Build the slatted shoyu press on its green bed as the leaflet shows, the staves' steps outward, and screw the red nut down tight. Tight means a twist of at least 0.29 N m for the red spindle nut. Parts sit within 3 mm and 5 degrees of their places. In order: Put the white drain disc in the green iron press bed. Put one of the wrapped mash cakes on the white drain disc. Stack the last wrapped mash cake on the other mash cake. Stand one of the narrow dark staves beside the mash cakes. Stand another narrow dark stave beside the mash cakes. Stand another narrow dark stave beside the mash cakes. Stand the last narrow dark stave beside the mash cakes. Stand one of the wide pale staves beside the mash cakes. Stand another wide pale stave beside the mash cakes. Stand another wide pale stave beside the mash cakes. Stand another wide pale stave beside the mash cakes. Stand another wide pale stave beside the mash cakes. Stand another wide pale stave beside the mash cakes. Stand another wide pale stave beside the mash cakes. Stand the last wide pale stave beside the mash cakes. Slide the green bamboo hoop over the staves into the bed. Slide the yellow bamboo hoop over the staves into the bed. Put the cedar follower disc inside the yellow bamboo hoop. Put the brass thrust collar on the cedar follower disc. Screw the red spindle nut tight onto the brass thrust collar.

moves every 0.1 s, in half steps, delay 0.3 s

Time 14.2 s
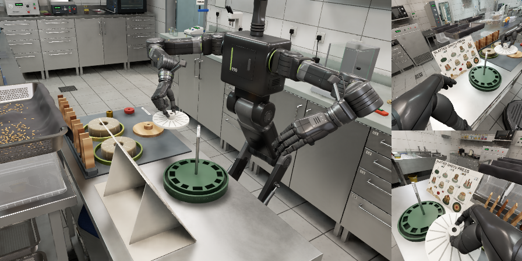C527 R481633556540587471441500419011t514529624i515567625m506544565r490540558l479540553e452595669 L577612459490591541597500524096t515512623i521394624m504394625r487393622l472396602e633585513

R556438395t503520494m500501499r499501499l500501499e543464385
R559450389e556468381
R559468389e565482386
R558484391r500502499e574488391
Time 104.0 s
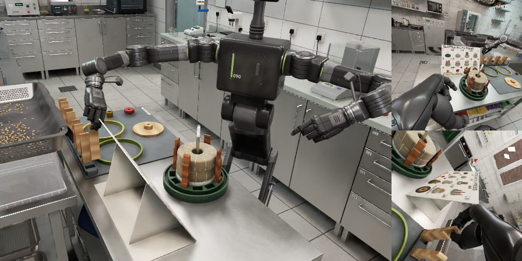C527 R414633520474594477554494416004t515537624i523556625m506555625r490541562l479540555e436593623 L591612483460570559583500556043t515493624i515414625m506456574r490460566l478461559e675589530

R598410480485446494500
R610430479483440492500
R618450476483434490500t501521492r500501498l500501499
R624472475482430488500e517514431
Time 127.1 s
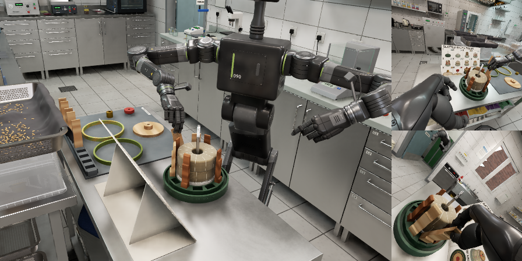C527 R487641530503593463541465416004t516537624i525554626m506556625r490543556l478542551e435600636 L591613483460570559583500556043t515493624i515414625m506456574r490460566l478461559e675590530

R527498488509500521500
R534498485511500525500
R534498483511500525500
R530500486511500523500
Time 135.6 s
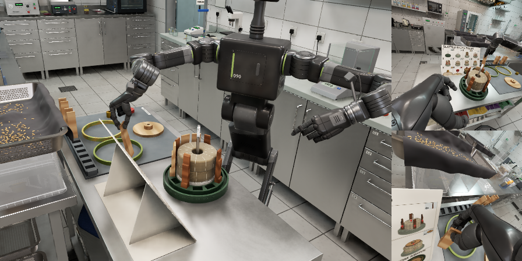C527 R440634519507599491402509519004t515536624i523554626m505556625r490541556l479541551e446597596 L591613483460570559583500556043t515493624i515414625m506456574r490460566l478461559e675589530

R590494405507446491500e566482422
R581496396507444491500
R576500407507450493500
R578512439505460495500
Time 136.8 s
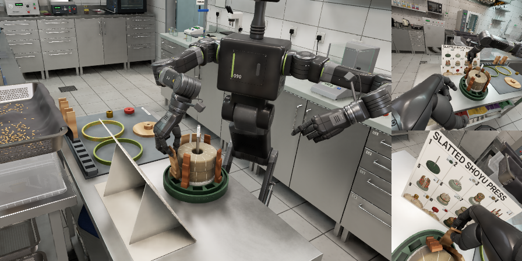C527 R486639486519597512417523449004t515536624i523554626m505556625r490543556l478541551e473595568 L591613483460571559583500556043t515493624i515414625m506456574r490460566l478461559e675589530

hold
hold
hold
R499498504
R497496505
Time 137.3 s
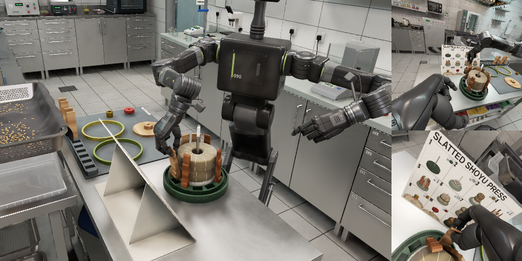C527 R486639486519598511417522449004t515536624i523554626m505556625r490543556l478541551e472595569 L591613483460570559583500556043t515493624i515414625m506456574r490460566l478461559e675589530

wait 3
R501504506496506503500t502520493
R501510510493510505500
R501512508493510505500
R499506504
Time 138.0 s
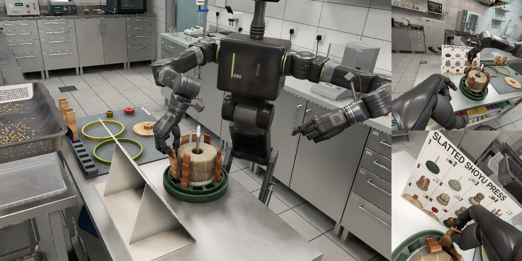C527 R486638486519598512417522449004t515536624i523554626m505556625r490543556l478541551e472595569 L591613483460570559583500556043t515493624i515414625m506456574r490460566l478461559e675589530

R500502498
R499500494
R499500496496500503500
R503496504491500505500
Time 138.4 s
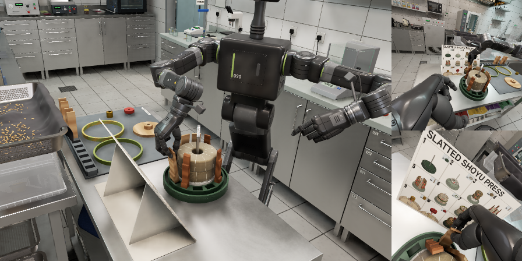C527 R486641486517598507414518452004t514536624i523554626m505556625r490543556l478541551e471597570 L591613483460570559583500556043t515493624i515414625m506456574r490460566l478461559e675589530

R506496517485500508500e473502522
R512496529479500509500e464508529
R513498537475500511500
R515502538475500511500
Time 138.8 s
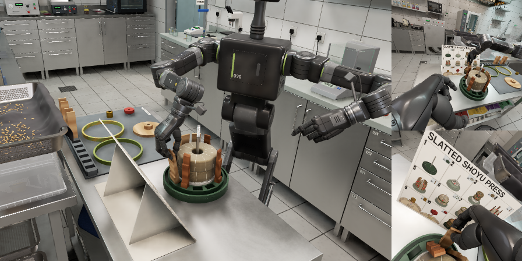C527 R486641485515599504414515452004t514536624i523554626m505556625r490543556l478541551e471598570 L591613483460570559583500556043t515493624i515414625m506456574r490460566l478461559e675589530

R515504534477500511500
R512506531481500509500
R509508525487498506500
R504510518490498503500
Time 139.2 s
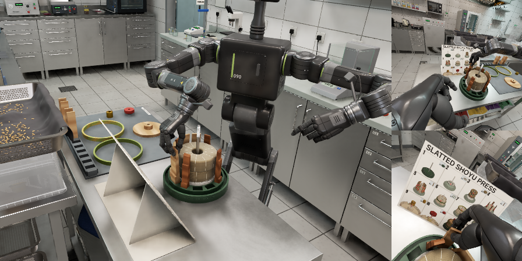C527 R488641491508599488413501451004t514536624i523554626m505556625r490543556l478541551e463600576 L591613483460570559583500556043t515493624i515414625m506456574r490460566l478461559e675589530

R502512512
R501514508
R501510506
R499508504
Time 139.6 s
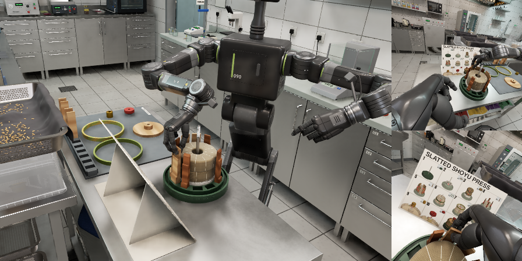C527 R490643495503597477414492450004t514536624i523554626m505556625r490543556l478541551e460604580 L591613483460570559583500556043t515493624i515414625m506456574r490460566l478461559e675590530

R499504504
hold
hold
hold
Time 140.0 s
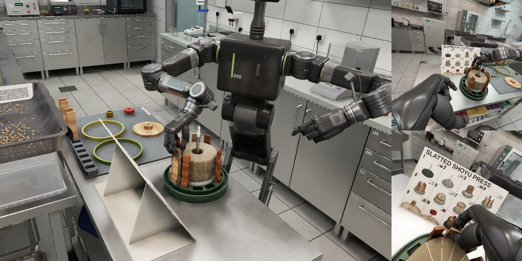C527 R490645496503597477414491450004t514536624i523554626m505556625r490543556l478541551e460605581 L591613483460570559583500556043t515493624i515414625m506456574r490460566l478461559e675590530

Rt502511497i499493498m500495498
R499500504t500499500i500499500m500499500
R499498504i500501500m500501500
R498496502t500499500i499502500m500502500
R498484502t500499500i499502500m500503500
R499466504500502500500t500498500i500503500m500503500
R489434512500506500500t500493500i500511500m500507500r500498504l500500502e494464497
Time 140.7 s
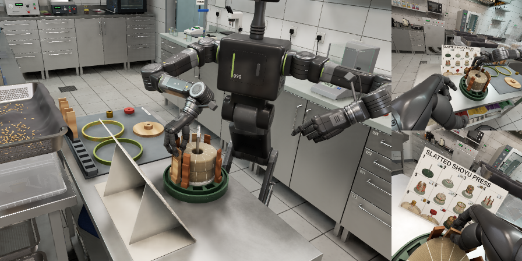C527 R490645496503597477414491450007t514534625i523555626m505556625r490543556l478541551e460605581 L591613483460570559583500556043t515493624i515414625m506456574r490460566l478461559e675590530

R473416522500510500500t501495500i501509500r500499504l500499503e486456504
R439438543500522500500i501506499m501504500r500498507l501498506e471466524
R408476565502534500500i501501499l500499503
R390500578502542500500r500500503
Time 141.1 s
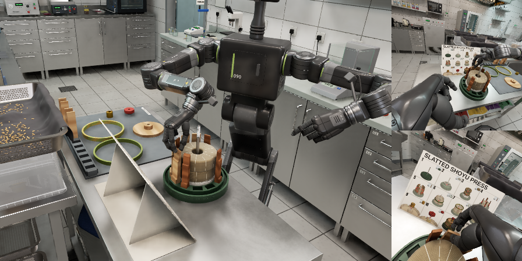C527 R490639496503597477413491452014t514531625i523560626m505561625r490542557l478541551e459602581 L591613483460570559583500556043t515493624i515414625m506456574r490460566l478461559e675590530

R388504578502542500500r500500502l500500502
R389506576502542500500r500500502e462500560
R391506576502542498500e466498559
R392506578502542498500r500500501l501500502e467498565
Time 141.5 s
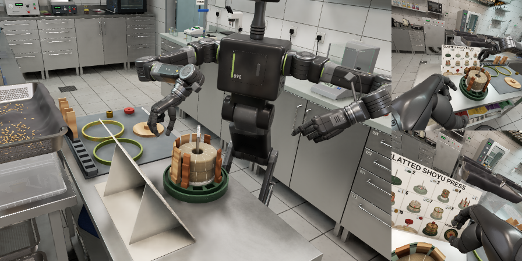C527 R473631507498597477405492471022t515528625i524566625m506565625r490541563l478540556e451598589 L591613483460570559583500556043t515493624i515414625m506456574r490460566l478461559e675590530

R390508580502542500500e472502562
R388506578502542500500e476500560
R388506578502542500500e479498555
R390506578502542500500e481496555
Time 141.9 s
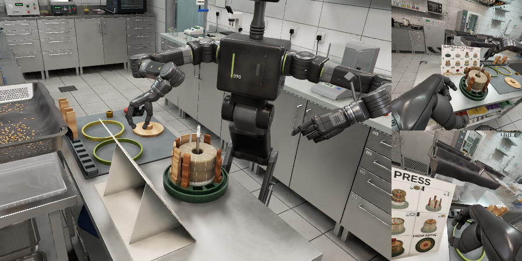C527 R451633522493598480400493500022t515528625i524566625m506565625r490541565l478540558e444599601 L591613483460570559583500556043t515493624i515414625m506456574r490460566l478461559e675590530

R391506576500542500500e485498553
R391506576500542498500e488496546
R389506576500542498500e491494538
R389506576500542500500e492492531
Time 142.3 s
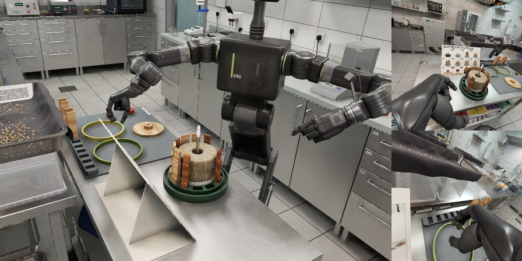C527 R428635537488598484404493529022t515528625i524566625m506565625r490541566l479540559e439598613 L591613483460570559583500556043t515493624i515414625m506456574r490460566l478461559e675590530

R391506576500542500500
R392506578502542500500
R390502578500542500500
R391506576500542500500
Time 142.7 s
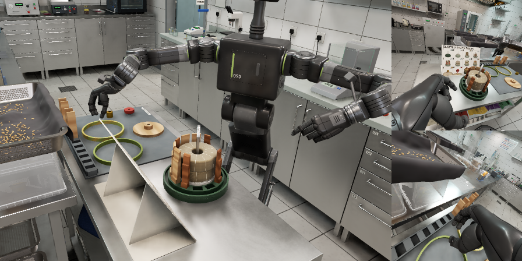C527 R405636551485598487417494555022t515528625i524566625m506565625r490541566l479540559e437597622 L591613483460570559583500556043t515493624i515414625m506456574r490460566l478461559e675589530

R395510573500540500500
R423526555500530500500
R452544533500518500500
R480550515500508502500
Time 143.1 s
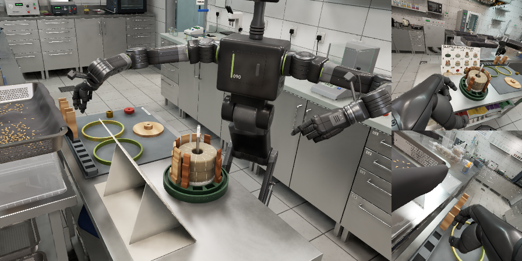C527 R382638566483598493437495577022t515528625i524566625m506565625r490541566l479540559e436597623 L591613483460571559583500556043t515493624i515414625m506456574r490460566l478461559e675590530

R495538505e503510494
R502520502
hold
R502500502
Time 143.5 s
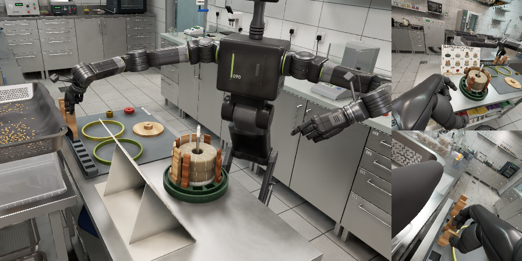C527 R370646574483598495449495586022t515528625i524566625m506565625r490541566l479540559e437599619 L590613483460571559583500556043t515493624i515414625m506456574r490460566l478461559e675590530

hold
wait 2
R502498500
R504498499
hold
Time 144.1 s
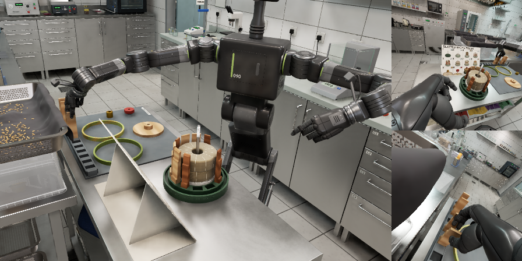C527 R370649574482598496449495586022t515528625i524566625m506565625r490541566l479540559e438600619 L590613483460570559583500556043t515493624i515414625m506456574r490460566l478461559e675589530

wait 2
Rt500506500i500495500m500495500
hold
Rt500506500i500495500m500495500
Rt500505500i500495500m500495500
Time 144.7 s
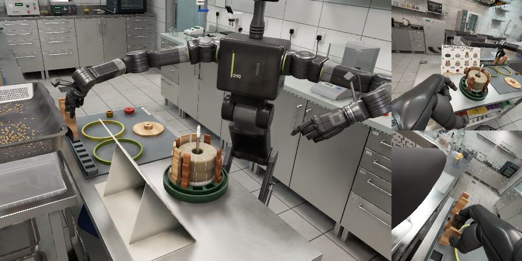C527 R370649574482598495449495586022t515528625i524566625m506565625r490541566l479540559e438600619 L590613483460570559583500556043t515493624i515414625m506456574r490460566l478461559e675589530

Rt500505500i500495500m500495500
Rt500505500i500495500m500495500
Rt500502500i500497500m500499500
Rt501510496i499496498m500496497
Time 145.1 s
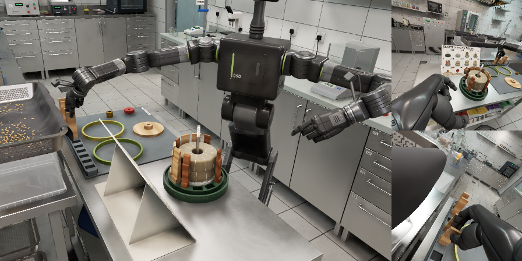C527 R370649574482598495449495586009t515535625i524559626m506559625r490541566l479540559e438600619 L590613483460570559583500556043t515493624i515414625m506456574r490460566l478461559e675589530

Rt502518493i498493497m499493496r500500497l500500497
Rt503523490i497490495m499490494
R502488502m499490495r500500497
R502470502t502521492i498489496m499489495r500500497l501501498
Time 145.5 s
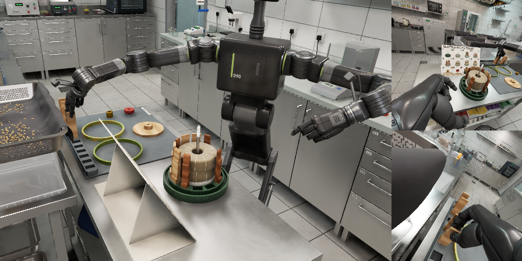C527 R370649574482598495449495586006t515536625i524557626m506557626r490541566l479540559e438600619 L591613483460570559583500556043t515493624i515414625m506456574r490460566l478461559e675589530

R509444495500496500500l501501498
R526418484500486498500r500500497l500501498
R550404467499474496500
R572408452497462494500r500501497l500500498
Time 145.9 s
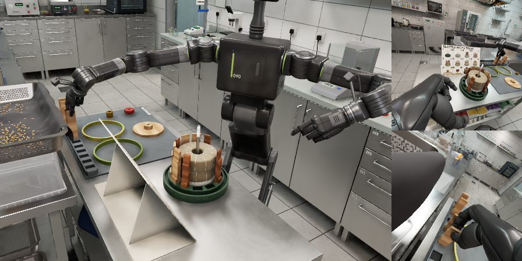C527 R371647574482598496449495586004t515538624i523557625m506556625r490541562l479540556e437599619 L590613483460570559583500556043t515493624i515414625m506456574r490460566l478461559e675589530

R587416440497454494500e494470517
R594420437499450494500r500501498l500501498
R594422437499448494500
R594424435499448492500r499501499l500501499
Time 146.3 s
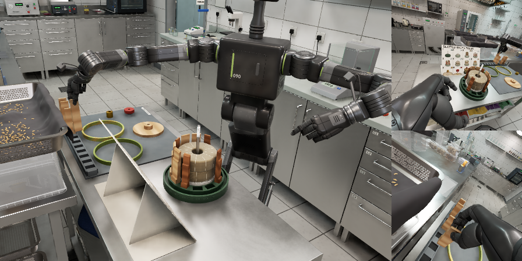C527 R379630568485599492436497577004t515538624i524556625m505556625r490541559l479541554e436594623 L590613483460570559583500556043t515493624i515414625m506456574r490460566l478461559e675589530

R595428430501446492500
R597436428501446492500e504466469
R603446427501444492500e508450471
R607458427501442494500e508452473
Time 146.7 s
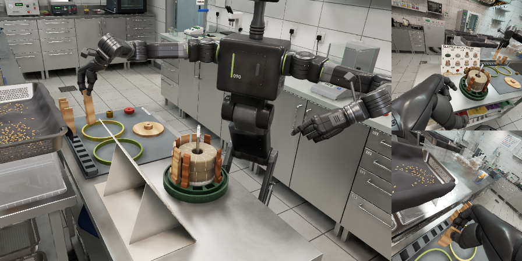C527 R399614555493599488413500550004t515538624i524556625m505556625r490542557l478542552e436589623 L591613483460570559583500556043t515493624i515414625m506456574r490460566l478461559e675590530

R609470424503442494500e513468460
R608482420503440494500
R608492420505440493500
R610494420505440493500
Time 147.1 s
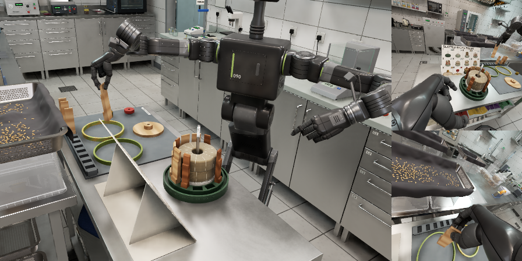C527 R420603540502599488401504513004t515538624i524556625m505556625r490542557l478542551e437581617 L591613483460570559583500556043t515493624i515414625m506456574r490460566l478461559e675589530

R610498422505440493500e526494438
R610498422505440493500e531490435
R610496422505440495500
R610498420506440497500
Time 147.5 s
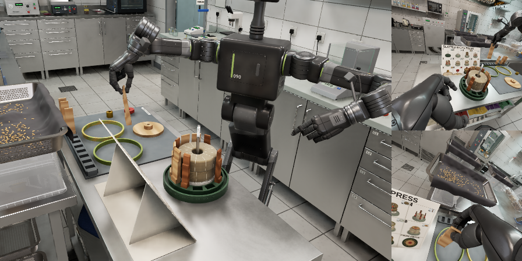C527 R443601524510599495405508471004t515538624i524556625m505556625r490542557l478542551e441578605 L591613483460570559583500556043t515493624i515414625m506456574r490460566l478461559e675590530

R610496420504440497500
R612498420506442497500
R612498420506440499500e570490422
R612498420506440499500e582486420
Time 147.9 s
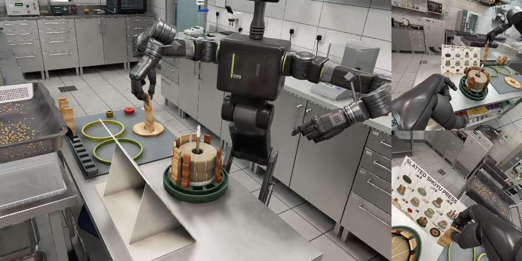C527 R466601508513599505425513435004t515538624i524556625m505556625r490542557l478542551e449577591 L591613483460570559583500556043t515493624i515414625m506456574r490460566l478461559e675590530

R612498422506440501500e593484425
R612500422506442501500e609486424
R607510427504444501500
R596534436502450502500e607500445
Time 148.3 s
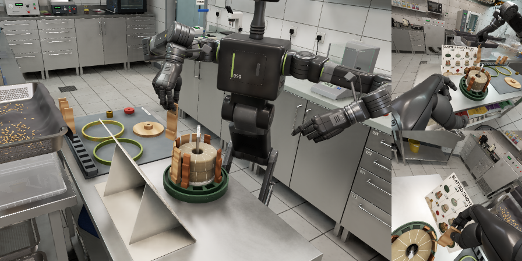C527 R489601492510598515458518411004t515538624i524556625m505556625r490542557l478542551e464575576 L591613483460570559583500556043t515493624i515414625m506456574r490460566l478461559e675589530

R569572458502462502500e569512470
R532606485t501521491m500490495r500501499e513534490
R503624506498496500500e474562504 Le498500498
R492630513e468576504
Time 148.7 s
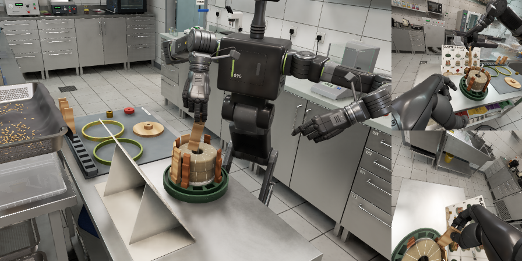C527 R511604477502597522495522403004t515538624i524556625m505556625r490542557l478542551e486573562 L591613483460570559583500556043t515493624i515414625m506456574r490460566l478461559e675589530

R494608513e478562505
R497576510
R501540508
R501516506
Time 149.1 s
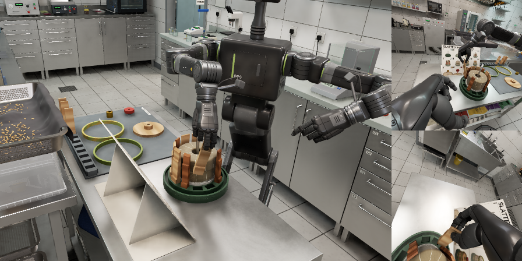C527 R515628476499597522503522403004t514538624i524556625m505556625r490543556l478542551e485583562 L591613483460571559583500556043t515493624i515414625m506456574r490460566l478461559e675590530

hold
hold
hold
hold
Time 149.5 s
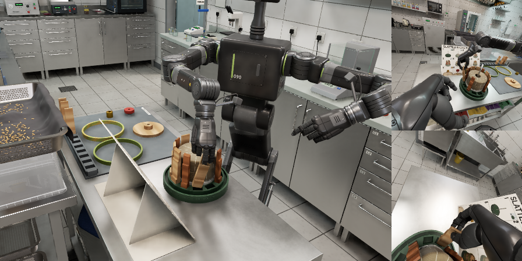C527 R515639477499598522503522403004t514538624i524556625m505556625r490543556l478542551e482589563 L591613483460570559583500556043t515493624i515414625m506456574r490460566l478461559e675590530

hold
R499498504
R497498506
hold
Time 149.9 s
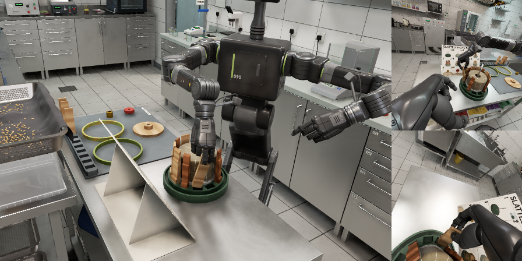C527 R515639477499598522503522403004t514538624i524556625m505556625r490543556l478542551e482589563 L591613483460570559583500556043t515493624i515414625m506456574r490460566l478461559e675590530

hold
hold
R501504506500498500500
R501508510500494498500
R501510508
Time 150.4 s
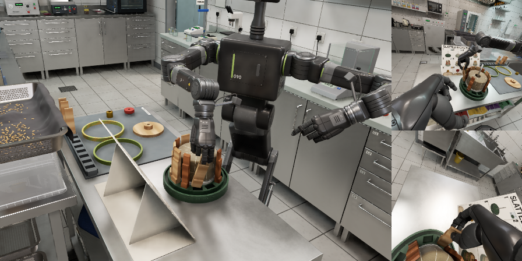C527 R515639477499598522503522403004t514538624i524556625m505556625r490543556l478542551e482589563 L591613483460570559583500556043t515493624i515414625m506456574r490460566l478461559e675590530

R501506504
R504502499
R506500497
R504498499496500499500
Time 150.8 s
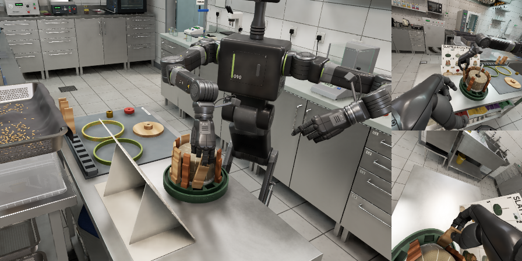C527 R515641478499598522506522403004t514538624i524556625m505556625r490543556l478542551e481591563 L591613483460570559583500556043t515493624i515414625m506456574r490460566l478461559e675590530

R499498506491500495500
R490496517486500490500
R482496529482500486500
R476498534478500485500
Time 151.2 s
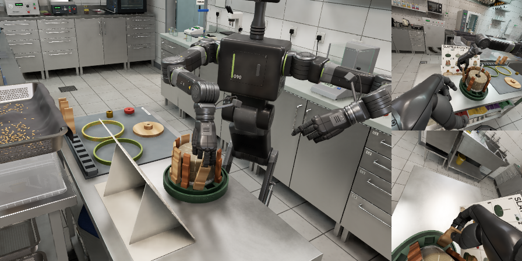C527 R516641477500598521506520402004t514538624i524556625m505556625r490543556l478542551e482591563 L591613483460570559583500556043t515493624i515414625m506456574r490460566l478461559e675590530

R477500536478500485500
R482502533480500485500
R486504528482500486500t502521492i498489495
R487510522486500490500
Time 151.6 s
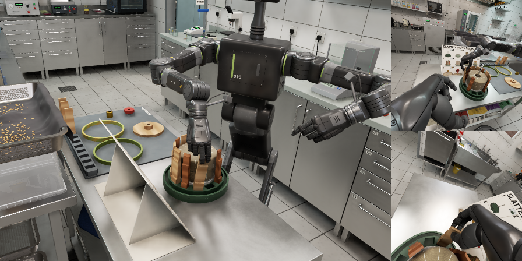C527 R513641482509599508507507400004t514538624i524556625m505556625r490543556l478542551e470595570 L591613483460570559583500556043t515493624i515414625m506456574r490460566l478461559e675590530

R488512516491500493500
R493512509
R495512507
R497510505
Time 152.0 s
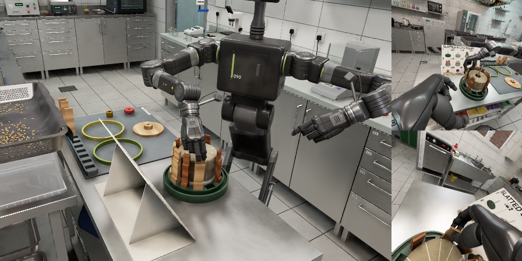C527 R510643486517598496507495400004t514537624i524556625m505556625r490543556l478542551e460600579 L591613483460570559583500556043t515493624i515414625m506456574r490460566l478461559e675590530

R497508505
hold
hold
Rt501511497i499495498m500495498
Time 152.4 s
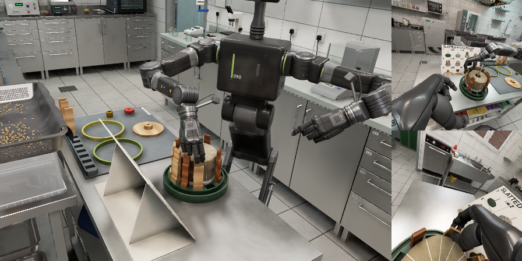C527 R509645487518598495507494400004t514537624i524556625m505556625r490543556l478542551e458603582 L591613483460570559583500556043t515493624i515414625m506456574r490460566l478461559e675590530

R498500502t500501500i500499500m500499500
Rt500499500i500501500m500501500
R500496502t500499500i500502500m500502500
R501484504t500499500i500502500m500502500
R499464504t500498500i500503500m500503500e498478498
